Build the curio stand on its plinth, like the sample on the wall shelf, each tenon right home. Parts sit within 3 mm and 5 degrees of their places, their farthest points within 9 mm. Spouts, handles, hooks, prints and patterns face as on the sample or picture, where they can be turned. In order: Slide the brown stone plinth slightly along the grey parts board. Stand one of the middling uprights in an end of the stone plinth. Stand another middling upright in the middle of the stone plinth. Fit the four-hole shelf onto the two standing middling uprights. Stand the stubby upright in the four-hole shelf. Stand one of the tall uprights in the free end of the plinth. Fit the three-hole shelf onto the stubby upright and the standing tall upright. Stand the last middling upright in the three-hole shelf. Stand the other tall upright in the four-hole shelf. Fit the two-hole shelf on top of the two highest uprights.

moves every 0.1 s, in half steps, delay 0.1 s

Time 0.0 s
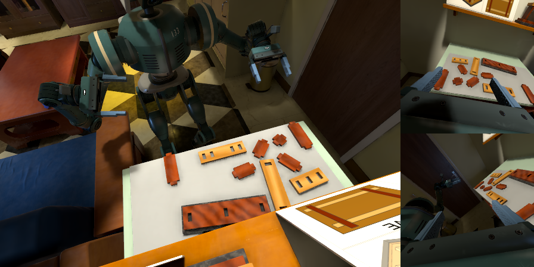C555 R430600362597522512502541409110e358656383 L562613389522538410403502477110e556643494

hold
R500496500 L500496500
R500484500e500484500 L500484500e500484500
R500470500e501468502 L500468500e498468501
R500458500e500458500 L500456500e500458500
R500448500e497452493 L500450500e507452497
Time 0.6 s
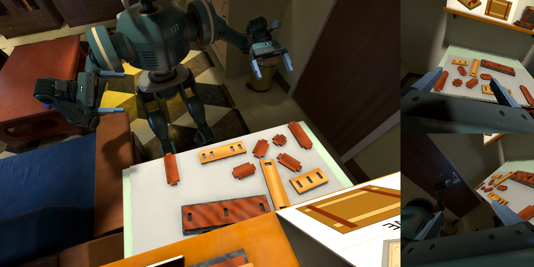C555 R430594362597522512502541409110e358650383 L562606389522538410403502477110e557636494

R500450500e497452493 L500450500e507452497
R500458500e500458500 L500458500e502458499
R500460500e501460502 L500462500e498460501
R500460500e501460502 L500460500e498460501
R500460500e500460500 L500458500e500460500
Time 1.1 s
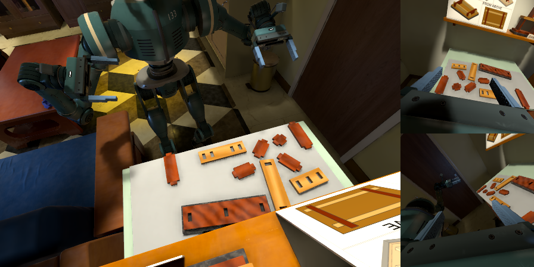C555 R430581362597522512502541409110e358637382 L562594389522538410403502477110e557624493

R500462500e501462502 L500462500e500462500
R500464500e501464504 L500466500e496464501
R500472500e504470511 L500474500e489470504
R500486500e504484509 L500486500e491484504
hold
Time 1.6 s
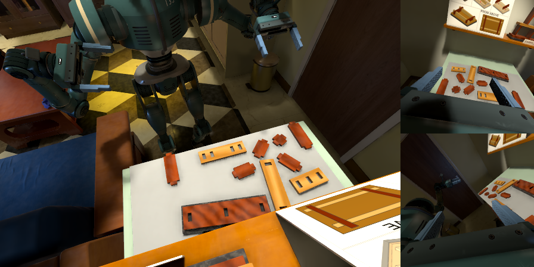C555 R430573362597522512502541409110e358629383 L562585389522538410403502477110e556615494

hold
hold
hold
L505496485493502498500
R500500500 L509494468484504498500
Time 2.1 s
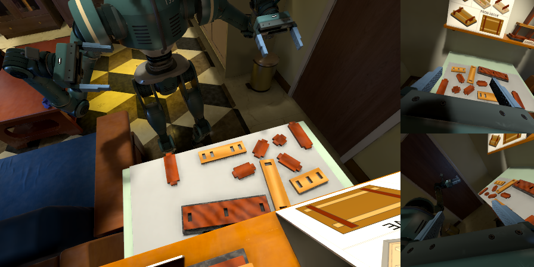C555 R430573362597522512502541409110e358629383 L563585388522536409403502477110e556616493

L511490453477506496500
L510486444471508496500
L504486449466510496500
L494488464464510495500
L482488481466510496500
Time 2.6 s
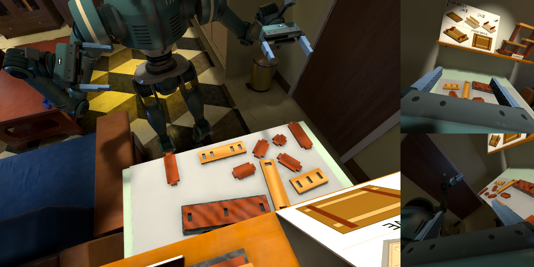C555 R430573362597522512502541409110e358629383 L565582375515508402401500485110e550625488

L473490498471508496500
L469492508473506496500e466518522
L468492512477506496500e470510529
L473494513481506497500e477506524
L480496510487504499500e484502519
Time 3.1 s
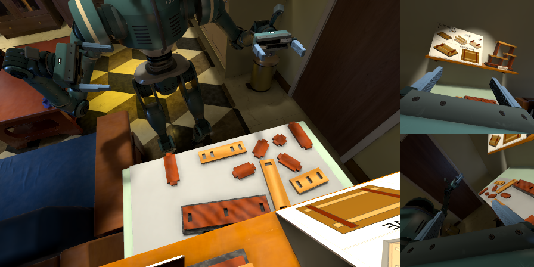C555 R430573362597522512502541409110e358629383 L557580377509484402400501491110e541630493

L490498506492502501500e492500512
Le497500503
hold
hold
B502500496
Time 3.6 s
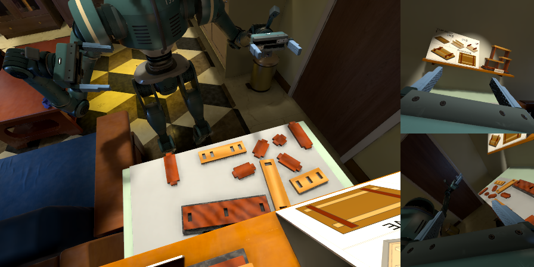C555 R430573362597522512502541409110e358629383 L555580377508481402400500492110e540630494

B509499484
B519497467
B528495452
B534494441
B537493436
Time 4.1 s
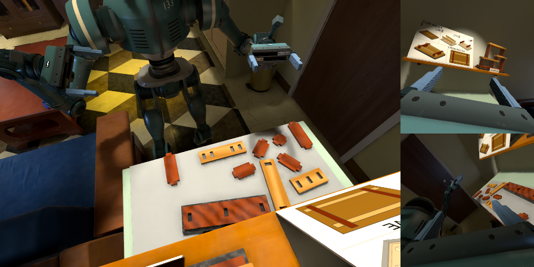C555 R420573354598522498489541409110e352629385 L547580351494481402400500506110e548630469

B537493436
B534493441
B528495450
B520497464
B511498480
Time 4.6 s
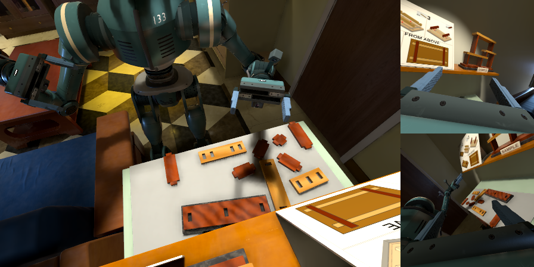C555 R404573343595522478471541414110e344629387 L527580314474481405404500526110e552630430

hold
L499498503499500498500
L501500502
hold
hold
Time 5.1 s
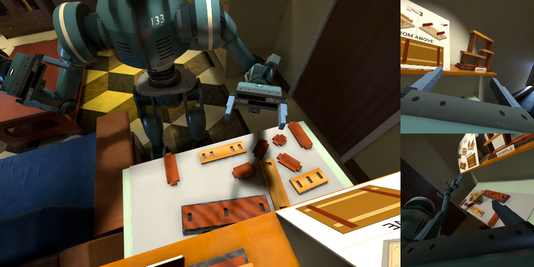C555 R403573343595522477470541414110e343629388 L526580313473481406404501527110e553630428

hold
hold
L496510495505504496484
L491522488509508490500
L489534483513514484500
L487544477516518481500
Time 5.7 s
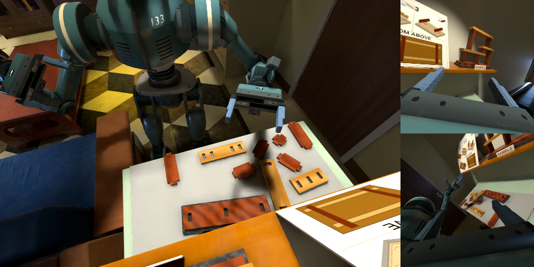C555 R403573343595522477470541414110e343629388 L524583312468487406405504532095e560623428

L484550476519520477500
L484552476521520477500e575390473
L484552476521520477500
L484552476518520476500
L489552477518518476500
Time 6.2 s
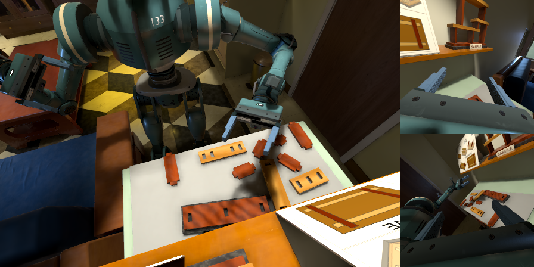C555 R403573343595522477470541414110e343629388 L520597305451512414415516551094e578595419

L489552477521518477500
L485554478521522477500
L485554478520522475500
L485554478520520475500
L486554480521520477500
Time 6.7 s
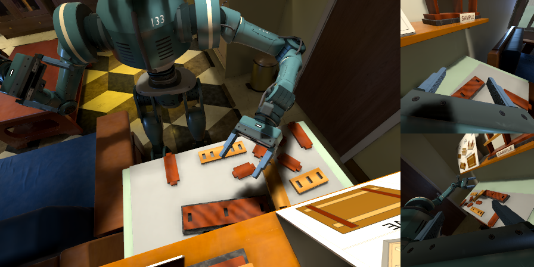C555 R403573343595522477470541414110e343629388 L517612298442540429431523569094e575601405

L488554479521520477500
L489556478518520476500
L489556478518518476500
L492556480520518475500
L492556480520520475500
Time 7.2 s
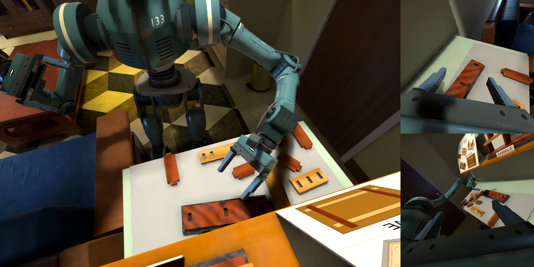C555 R403573343595522477470541414110e343629388 L514627292442565450451521584094e567606387

L491556478519520477500
L492556480519518477500
L494556479520518475500
L494556479520520475500
L494556479518520476500
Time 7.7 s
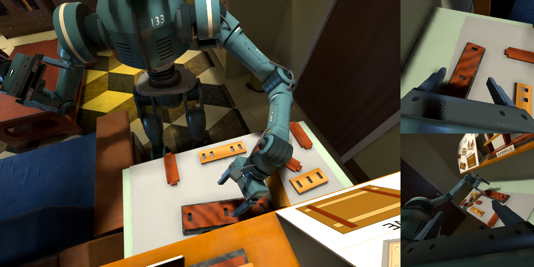C555 R403573343595522477470541414110e343629388 L512643286452584476472512595094e556605369

L495556483517516478500
L497552486514514482500
L499544492511512485500
L501534497506508489500
L502518499502504495500
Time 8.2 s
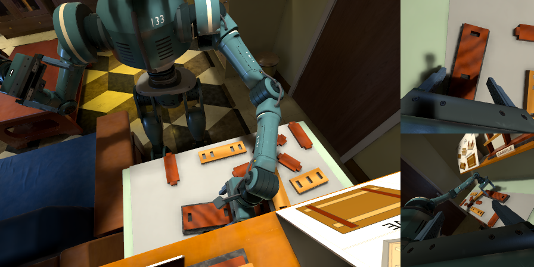C555 R403573343595522477470541414110e343629388 L511657283465593495487501599094e544604358

L502506499
L500500500
hold
L500502500
L503516501500498500500
L503532501
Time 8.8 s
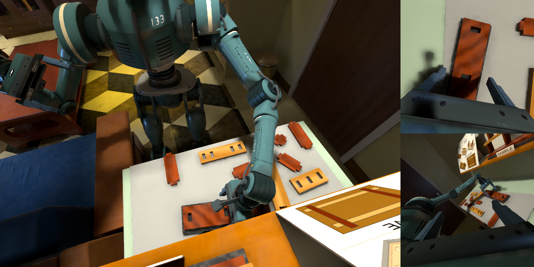C555 R403573343595522477470541414110e343629388 L511660283466594495488501599094e544605358

L500536500500498500500
L500532500
L500518500
hold
hold
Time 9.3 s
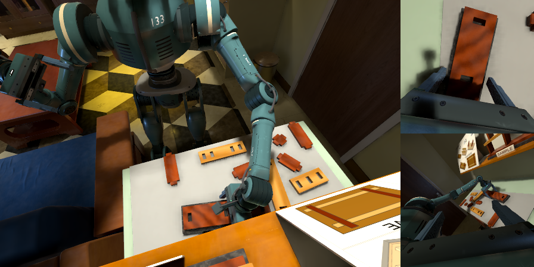C555 R403573343595522477470541414110e343629388 L511667283466594495487500599094e542607359

L500500500500500500460
L500500500500500500460
L500500500500500500460
L500498500500500500460
L500498500500500500460
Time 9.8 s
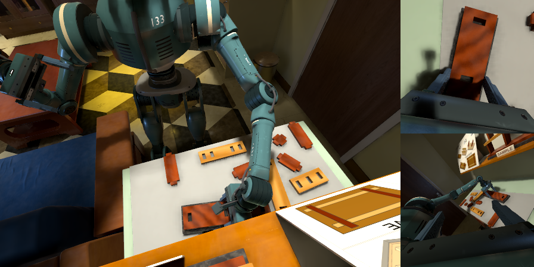C555 R403573343595522477470541414110e343629388 L511667283466594495487501599072e542607359

L500498500500500500490
L500498500500500500490
L500498500500500500490
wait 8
L499486503500496500500
L496476506500490500500
L490476508498482501500
L486486514499478503500
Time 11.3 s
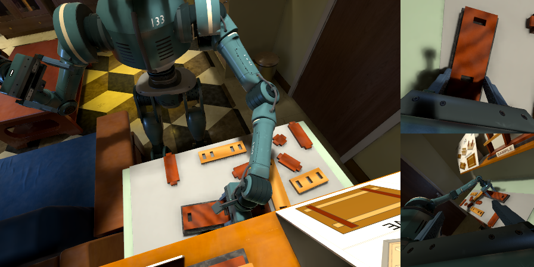C555 R403573343595522477470541414110e343629388 L511665284467594493481501598072e545607361

L488490513499476503500
L489494511499478503500
L494506507500486500500
L497518503500496500516
L498514501
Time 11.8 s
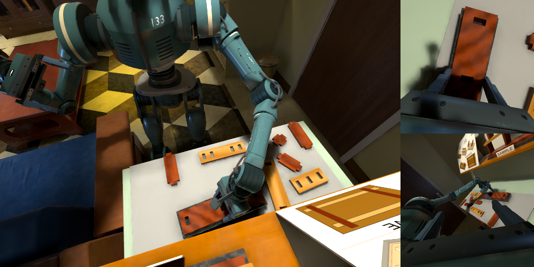C555 R403573343595522477470541414110e343629388 L508666286468594487463501593073e547610365

L500506504500500500500
hold
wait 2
L500502500
L502498499
L506482504503498497500
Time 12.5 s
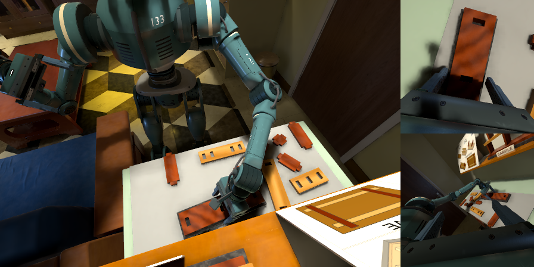C555 R403573343595522477470541414110e343629388 L508667287468594486463501593088e548610365

L511462511506496493500
L516454524513492489500
L522458539521486481500
L521474548524484478500
L521494554524482478484
